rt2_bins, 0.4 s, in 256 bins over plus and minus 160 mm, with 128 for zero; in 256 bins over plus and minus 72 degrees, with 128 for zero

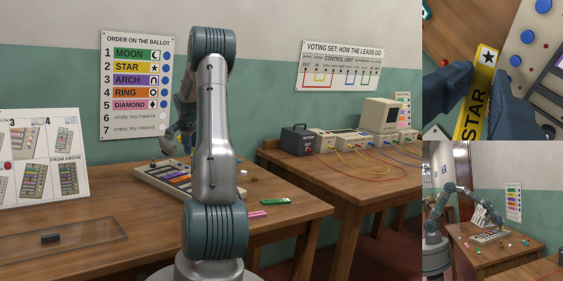R 671 -192 113, 45 -27 -85, -38 80 -46, 21. Base. Camera -568 316 551, 86 -42 -28, -41 -91 10

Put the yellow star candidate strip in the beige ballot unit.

0 120 148 128 105 162 169 255 128 128 128
